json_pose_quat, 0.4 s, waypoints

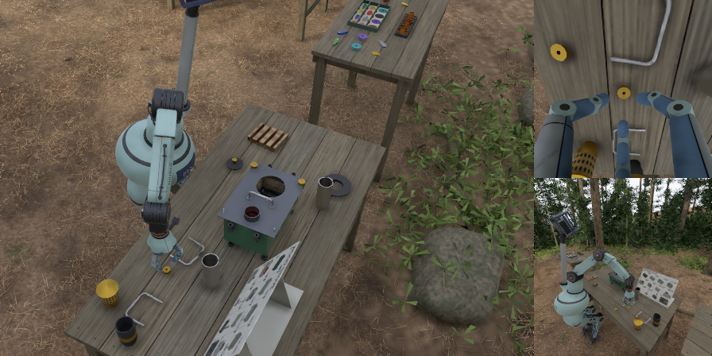R 247 -493 75, 0 0 -100, 87 -50 0, 46, tips 0 -31 146, 27 15 147, -27 16 146. Base. Camera 955 -1329 1575, -27 65 -71, 90 42 5
{"arm": {"position": [0.247, -0.493, 0.075], "rotation": [0.002, -0.865, -0.501, 0.001], "gripper": 0.046, "thumb": [0.000, -0.031, 0.146], "index": [0.027, 0.015, 0.147], "middle": [-0.027, 0.016, 0.146]}, "base": [0.000, 0.000, 0.000]}

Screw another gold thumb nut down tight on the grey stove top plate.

{"arm": {"position": [0.247, -0.492, 0.016], "rotation": [0.001, -0.863, -0.505, 0.001], "index": [0.028, 0.016, 0.146], "middle": [-0.027, 0.015, 0.146]}}
